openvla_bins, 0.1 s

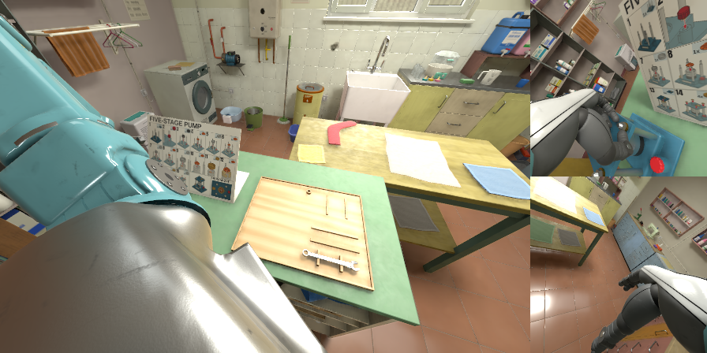R 535 393 49, 0 71 70, 92 -27 28, 96, tips 15 -12 123, 21 106 124, 4 106 125. L -515 -25 644, -9 77 64, 71 50 -50, 10, tips 18 -29 107, 17 -65 108, 6 -43 73. Base. Head 53 45. Camera 1456, 0 -71 -70

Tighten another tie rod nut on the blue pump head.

128 128 128 128 128 128 255 128 128 128 128 128 128 128 128 128 128 122 124 128 128 128 26 128 128 128 128 128 128 128 128 128 128 128 128 128 128
